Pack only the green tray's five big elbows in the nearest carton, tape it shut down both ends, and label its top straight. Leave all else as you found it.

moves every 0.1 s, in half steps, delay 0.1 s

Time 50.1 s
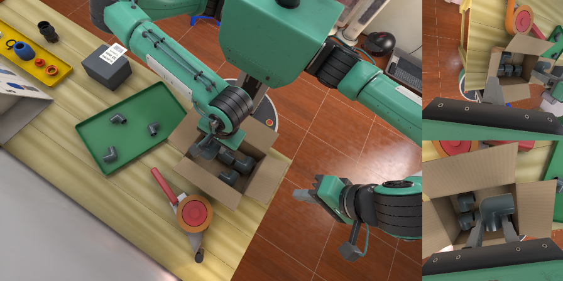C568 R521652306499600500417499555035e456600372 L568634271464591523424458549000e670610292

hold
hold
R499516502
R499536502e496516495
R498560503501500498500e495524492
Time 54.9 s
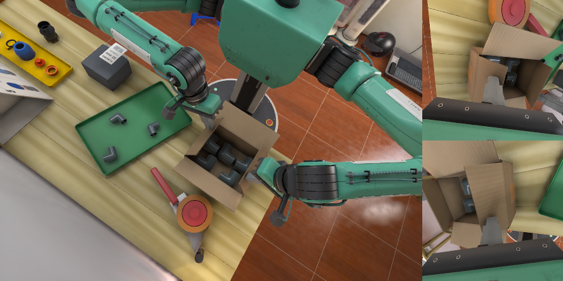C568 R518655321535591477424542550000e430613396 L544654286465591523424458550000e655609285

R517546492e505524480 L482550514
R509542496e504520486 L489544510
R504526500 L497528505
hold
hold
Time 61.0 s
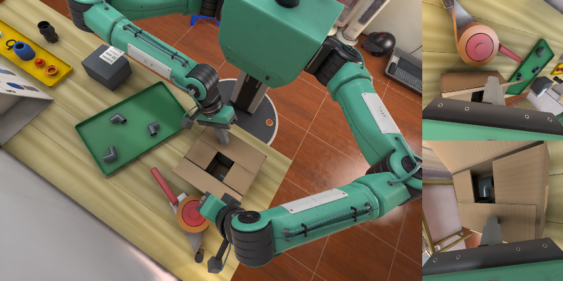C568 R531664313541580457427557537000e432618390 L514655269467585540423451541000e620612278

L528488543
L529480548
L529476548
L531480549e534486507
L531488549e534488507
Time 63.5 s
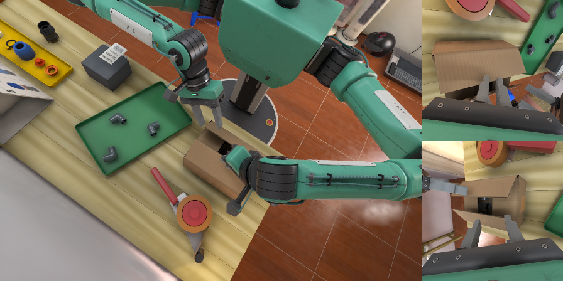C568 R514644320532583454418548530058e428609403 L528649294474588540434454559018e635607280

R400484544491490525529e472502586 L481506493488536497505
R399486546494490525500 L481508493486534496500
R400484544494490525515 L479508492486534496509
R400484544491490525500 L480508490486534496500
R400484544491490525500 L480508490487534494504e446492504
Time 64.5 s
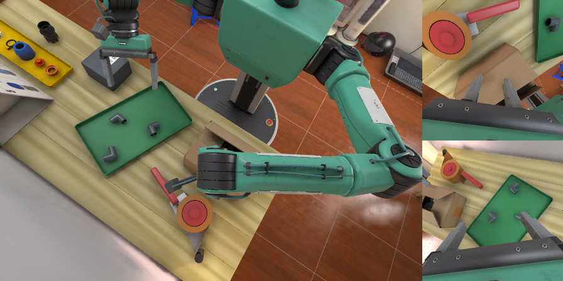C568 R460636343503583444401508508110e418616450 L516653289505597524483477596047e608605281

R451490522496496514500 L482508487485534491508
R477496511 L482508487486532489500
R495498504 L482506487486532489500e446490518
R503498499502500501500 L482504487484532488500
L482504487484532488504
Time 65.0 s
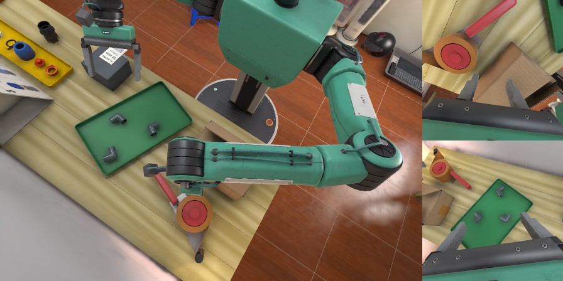C568 R450635347497582443400501505110e419620459 L510656285520598507512490599055e594603284

L482506487485532486500
L481506486485530486500
L481504486485530486500
L480504487485530486500e453480530
L481504486483530485500e454470537
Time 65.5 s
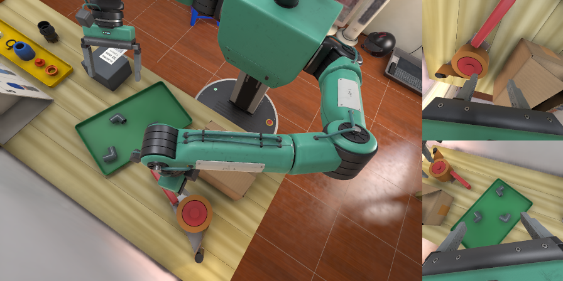C568 R450635346497582443400500505110e419619459 L505658281531594487540500592059e582602289

L481502486484530483500e453482534
L481502486484530483500
L481502486483528482500
L481502486484528481500
L480502487484528481500
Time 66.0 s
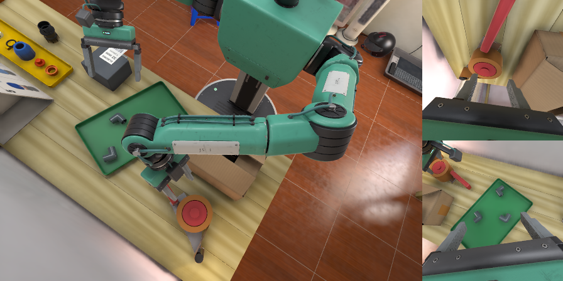C568 R450635346497582443400500505110e419619459 L499659277539584464564503577059e570597297

L480502487484526481500
L480500487486524482500
L485500491488520485500
L491500492492514490500
L498498496496508495500
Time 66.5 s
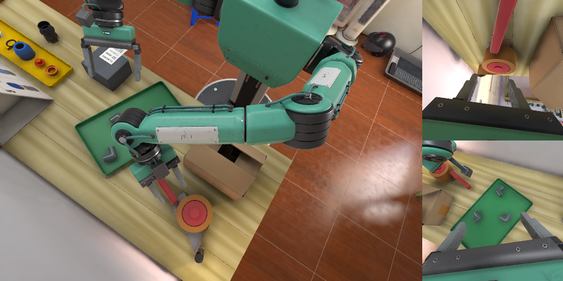C568 R450635346497582443400500505110e419619459 L493660274542572445579500561059e561599304

L501498498498502499500
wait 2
L503498502
hold
R504498500
hold
R504496500
hold
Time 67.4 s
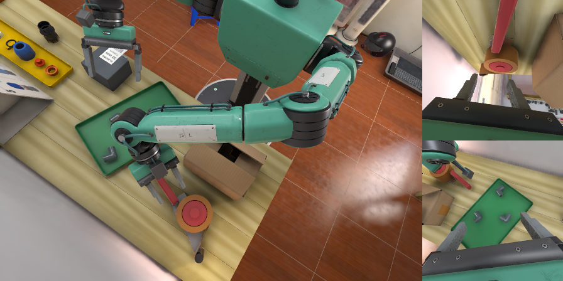C568 R450635346497582443400500505110e419619459 L493660273542571443580500559059e560599304

hold
hold
L504520500e492510502
L506542499e489520498
L506562499e488534493
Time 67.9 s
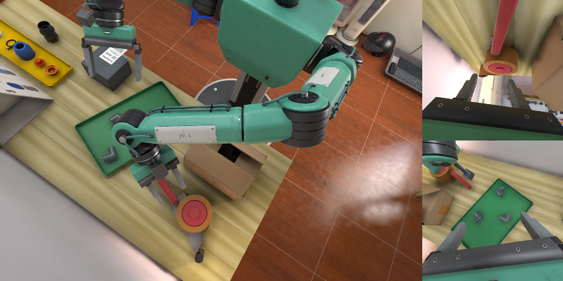C568 R450634346497582443400500505110e419619458 L493663273542571443580500560059e560599304

L506570499e486540492
L504570500
L503560499
L502552501
L502542501
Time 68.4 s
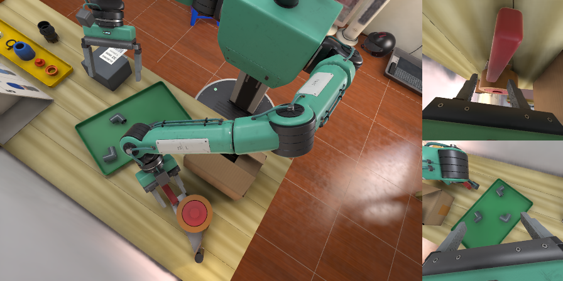C568 R450634346497582443400500505110e419619458 L493680273542571443580500560059e558608302

L502522501
L503506499
hold
L503498502500500500460
L503498502500500500460
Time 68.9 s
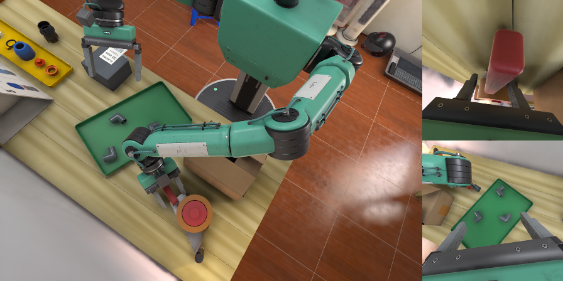C568 R450634346497582443400500505110e419619458 L493685273542571443580500560059e557612302

L502498501500500500460
L503498499500500500464
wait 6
L506498499
hold
hold
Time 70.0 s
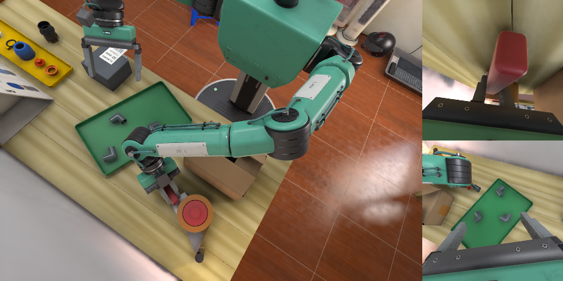C568 R450634346497582443400500505110e419619458 L493685273542571443580500560022e557612301

hold
L503476502
L503450502e503472507
L503418499e507456511
L502402501497498501500e508454514
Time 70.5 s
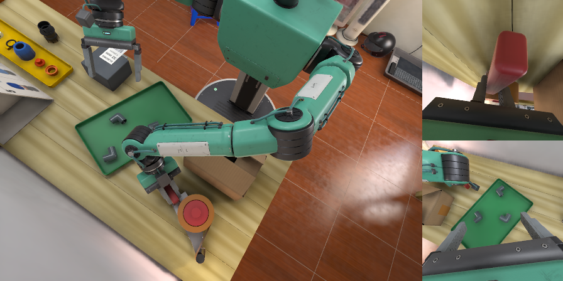C568 R450635346497582443400500505110e419619458 L494681273542571444580500560022e558609301

L501412503496490510500e511462509
L498432503497482520500e514472504
L495448504498478527500e513482498
L492456505498478527500e510486499
L491458504498476527500e509488501
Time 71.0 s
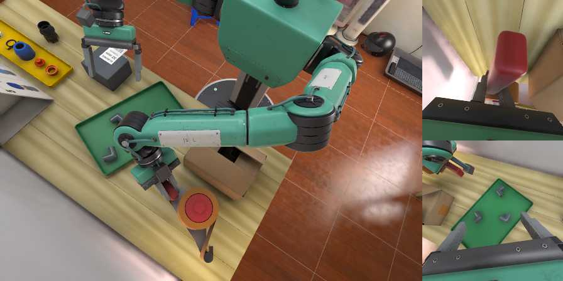C568 R450635346497582443400500505110e419619458 L492661273538576448572511568022e563599302

L488458504497476528500e506488501
L486458503497476528500e505488503
L485458505498478527500e504488505
L485460505498478527500e502490504
L485458505498476527500e505492503
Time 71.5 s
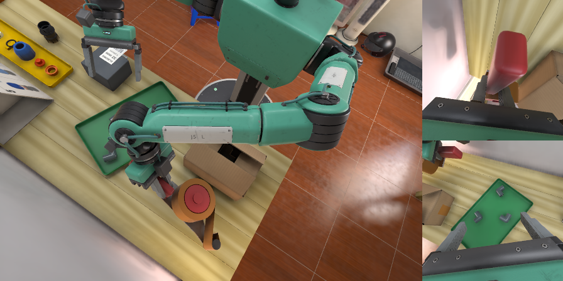C568 R450634346497582443400500505110e419619459 L488651274527585454550528582022e566594302

L483458504498476527500e501490506
L481458505498478527500e501492506
L481460505498478527500e503490507
L481460505498476529500e501490506
L481458505498476529500e501490506
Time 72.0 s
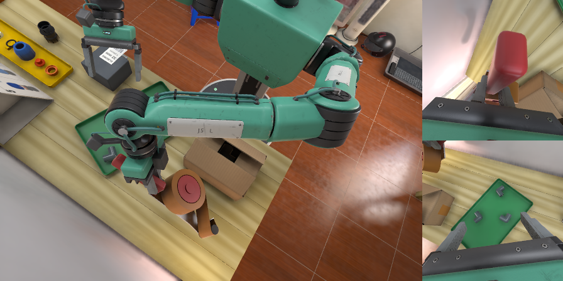C568 R450634346497582443400500505110e419619459 L482641275513590458521539590022e569591302

L481458505498478527500e500490507
L482458503498478527500e499490506
L479460503498476527500e497492508
L479458503499476528500e497492508
L479458503498476529500e499490509
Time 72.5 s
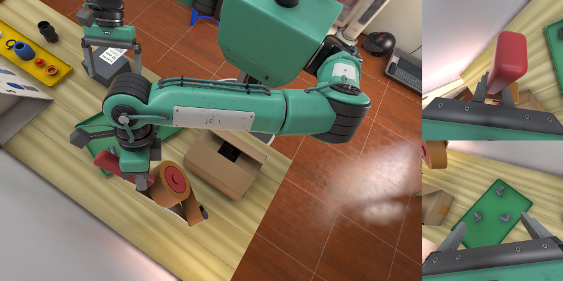C568 R450634346497582443400500505110e419619459 L476631275498591458489541590022e571587303

L482458503498476529500e499490509
L481460505498478527500e496492510
L479458503498478527500e494492510
L476458504499476528500e493492512
L477458502498476529500e493490512
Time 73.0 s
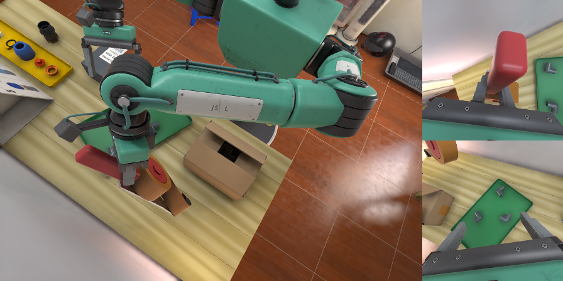C568 R450634346497582443400500505110e419619459 L469621276483588455459535584022e571584305

L479458503498478529500e494490513
L481458505499478528500e493492512
L479456503499476528500e488492516
L477458502498476529500e488492516
L480460502498476529500e491494515
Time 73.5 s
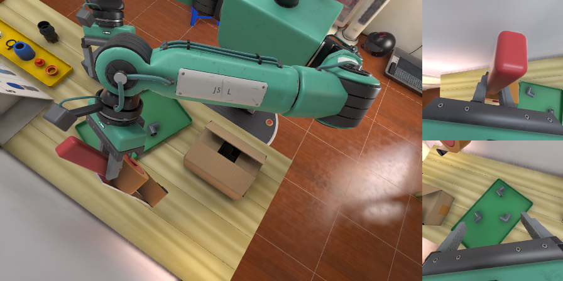C568 R450634346497582443400500505110e419619459 L462610276471581449434521572022e571581308

L480458502498478529500e488494516
L482458503498478527500e487494518
L486468503499484521500e486496515
L492476502499488516500e489498510
L497486501e492502505
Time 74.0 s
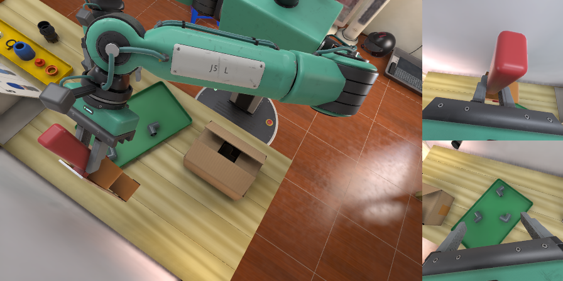C568 R450634346497582443400500505110e419619458 L456601277463572442418504557022e568578313

R504498500 Le493502503
hold
hold
hold
L505496503501500503500
B497500500
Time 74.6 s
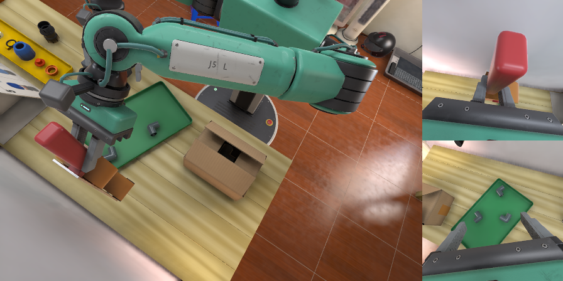C568 R450635346497582443400500505110e419619458 L455600277462571441416501554022e568578313

B488501500
L505494503 B475502500
B462503499
B452504499
B444505499
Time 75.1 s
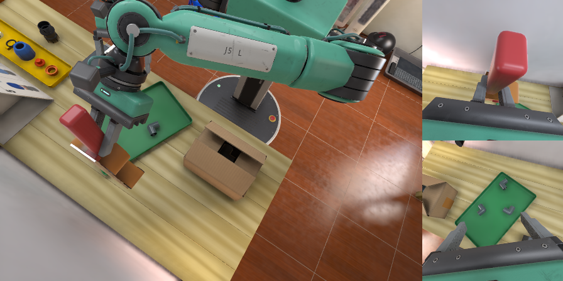C568 R458635356497582443400500505110e424619467 L462600286462571441416500554022e575577321

B439505499
B437505499
B438505499
B442505499
B449504499
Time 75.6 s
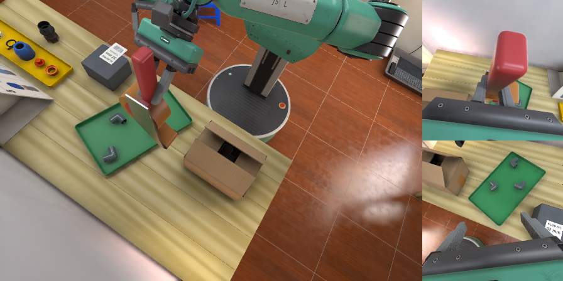C568 R478634383497582443400500506110e444619493 L482600313461571441416500555022e594578346

B458503500
B469502500
B481501500
hold
hold
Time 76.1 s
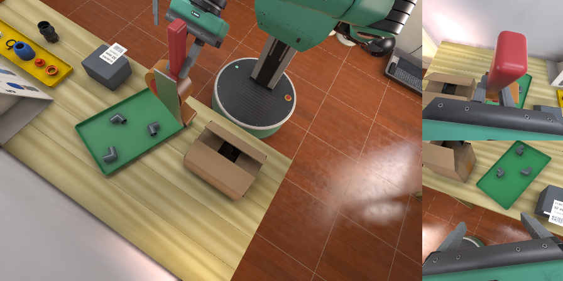C568 R488634397497582443400500506110e457619509 L493600327461571441416500555022e605578362

hold
hold
hold
hold
hold
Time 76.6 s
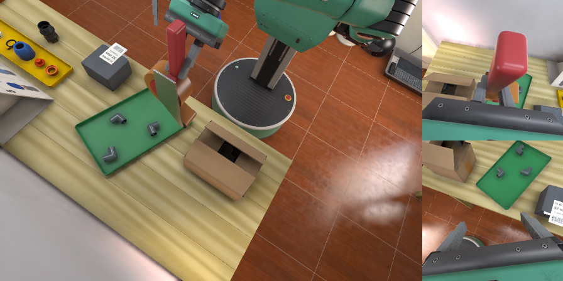C568 R488634397497582443400500506110e457619509 L493600327461571441416500555022e606578362

hold
R514500481497500501500
R527500460493498500500 L505494503
R539502433490496501500
R548504415488496500500
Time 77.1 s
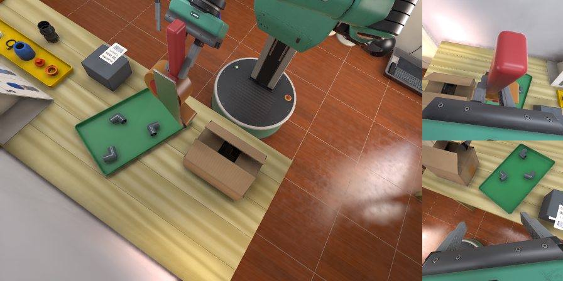C568 R491635391497580441400500505110e456618505 L493600327461571441416500555022e606578362

R553504406486496500500e499486415
R555504404484496499500e504486413
R555504404484498499500
R556506403483498501500
R556506403483496501500
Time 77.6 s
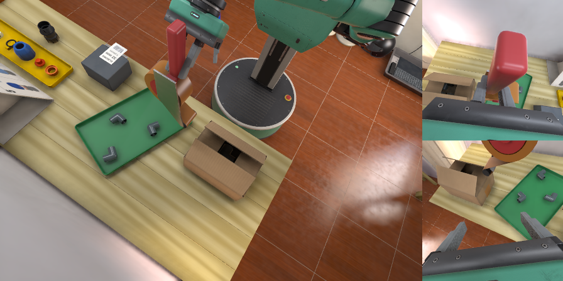C568 R505637365500572431400501502110e457615482 L493600327461571441416500555022e606578362

R556506403484496499500e518502410
R555506404484496499500
R555506404483496501500
R555506404484496499500
R556506403484496499500e536514412
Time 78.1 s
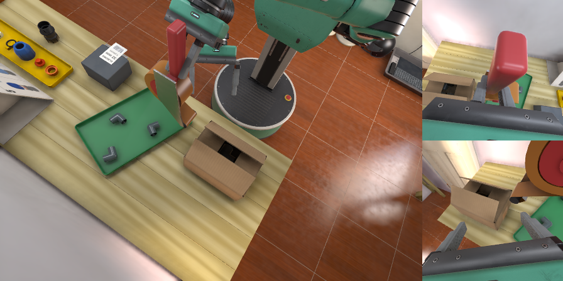C568 R519639339503562421400501498110e462616458 L493600327461571441416500555022e606578363

R553506403483496501500e541512415
R555506404483496501500
R555510404484496499500
R553510403484498499500
R551516407485498502500e555530423
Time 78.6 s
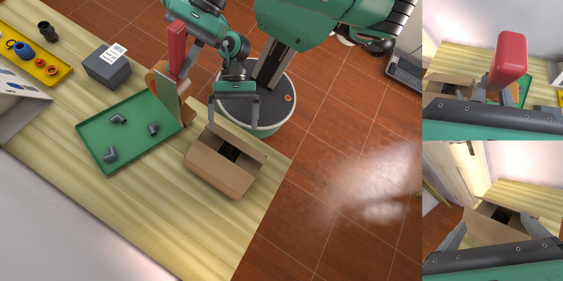C568 R533642312506550414400501494110e473621436 L493600327461571441416500555022e606578363

R548524415485496502500e550536435
R530540441488498500500e536542454
R510554469 L503500502
R499552490 L504518500
R498546499 L508538498
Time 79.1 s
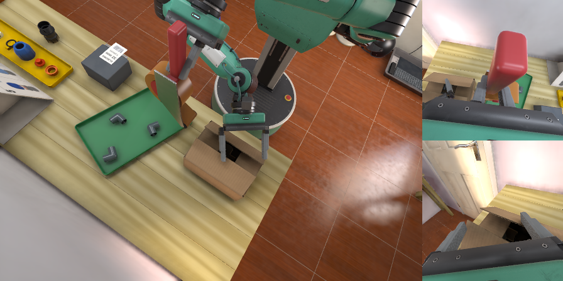C568 R541652296507542410400500492110e483630421 L493601327461571441416500555022e606578362

R502546501 L514560492
R502546501 L515576491e515522469
R500544500 L514580492e512524472
R499542502 L513576494e509524475
R501528503 L510570495e505526477
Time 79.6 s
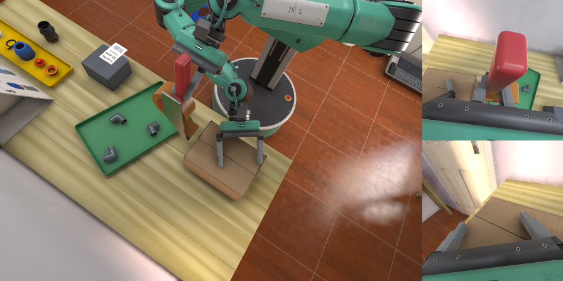C568 R541662296507541409400500492110e483639421 L496619325461571441416500555022e610582356

R500528500 L508562495e503524480
L510550492501502498500e502520485
R498528499 L514534490499502497500
L519514488496500495500
L521502489494498494500
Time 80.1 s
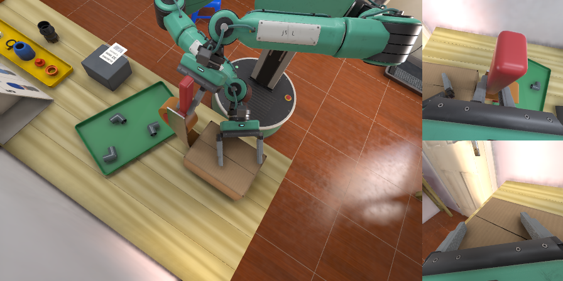C568 R541662296507539408400500492110e483640421 L498633323461571441417500556022e612586351

hold
hold
L511498490
hold
L510496492495498490500
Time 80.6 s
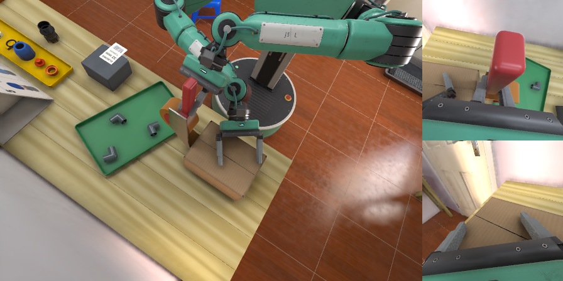C568 R541662296507539408400500492110e483641422 L499633323460571441417500555022e614586350

L509484494
L506472494
L508464495
L508462495
L509460494
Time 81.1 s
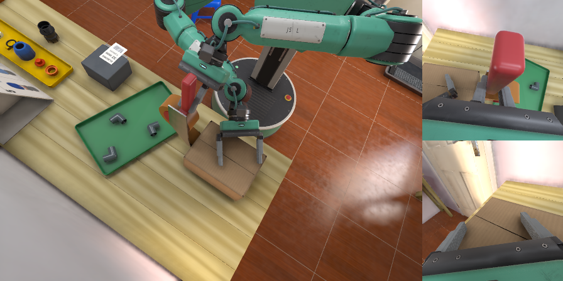C568 R541662296507539408400500492110e483641422 L499628323461571441417500555022e613586351

L509462494e492484516
L509462494e491482518
L510462492e492486516
L515464491498498496500e500490507
L516470489502500501500e513492498
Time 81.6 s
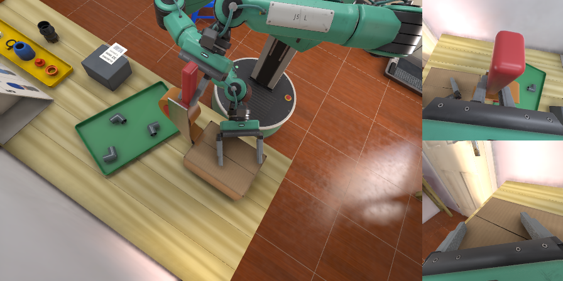C568 R541662296507539408400500492110e483641421 L500619322463571440416502555022e613582353

L517474487505500508500
L518480490504500509500
L519488488504500509500
L519496488503500507500
L517508487504500505500
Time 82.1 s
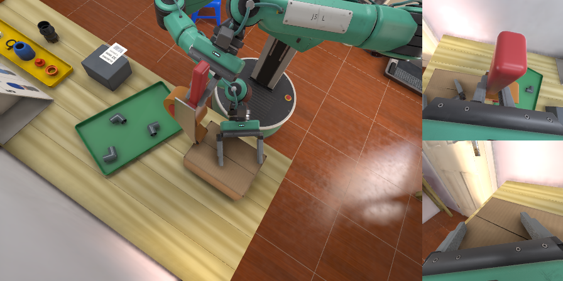C568 R541662296507539408400500492110e483641421 L504615320459571443416496555022e619581351

L515514491504500505500
L514516492
L514510492502500501500
L509506494502500501500
hold
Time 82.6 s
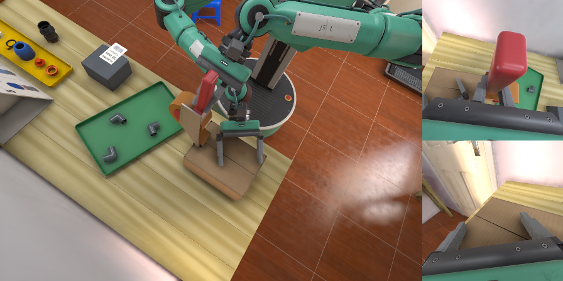C568 R541662296507539408400500492110e483640422 L508618317457571444417493555022e624582347

hold
hold
R502508504
R506488513509500501485
R515476540509498501500e488466511 Le497506498
R527470571509498501481e479462522 L504504500
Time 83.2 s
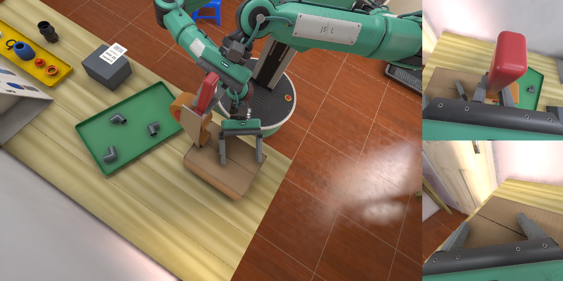C568 R542661298507542410400500492095e483639422 L508618317457571445417492555022e624582347

R534480594509498501500e472472530 L519506493501500506500e520506487
R535492599511496502500e473482533 L535508477505500510500e544508475
R524498586511496502500e474484531 L555508464510500514500e567516464
R509500565509496501500 L568510455512500515500e579526460
R490500546509496501500 L573512451513500517500e588532460
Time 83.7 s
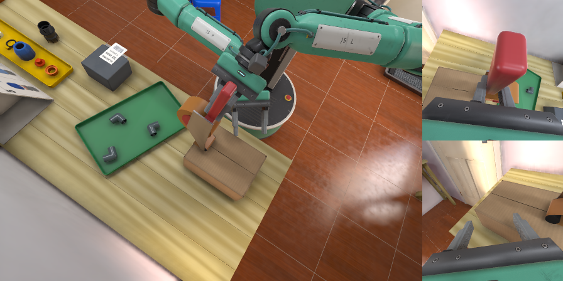C568 R549658321509549413401500489081e476632429 L516617312451570448418483554022e634583343

R477500533511496502500 L572514453513500517500e588536465
R467500527509498501500 L573516451513500517500e586538468
R467498522509498501503 L573518451512500515500e582540473
R464500516509496501500 L573520451512500515500e579542478
R461500502509496501517 L572522453510500514500
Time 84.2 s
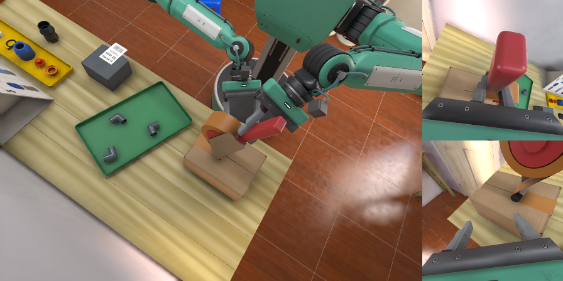C568 R542658328511556418401500486084e470628438 L535618299438565457423460551022e659592334

R454498472509498501500 L572524453510500514500
R448496444509500501510 L573526451510500514500
R446498424508500503500 L570528452510500514500e567548494
R447502422506500501500 L570530452509500512500e564546500
R460514440504502500500 L571532454509500512500e560546502
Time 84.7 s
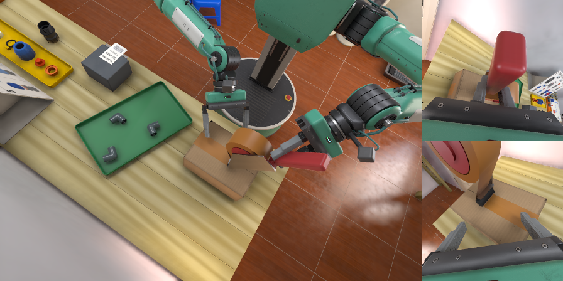C568 R529658316512563423401500484110e471625437 L554621287426557465433440544022e681605332

R474530463 L571534454510500511500e556548504
R485538479 L568534455508500510500e546544505
R490536489500500500500 L563534459508500510500
R495528497 L549530467506500506500
L536526473502500501500
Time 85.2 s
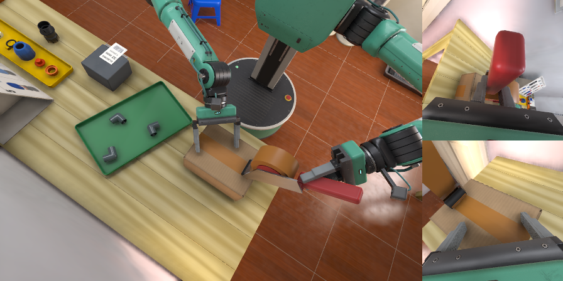C568 R524663308512563423401500485110e474628432 L572627275416545471446424536022e697618333

L524524480501500498500
L520522482501500498500
L523520481499500497500
L523518481499500497500
L521514485501500498500
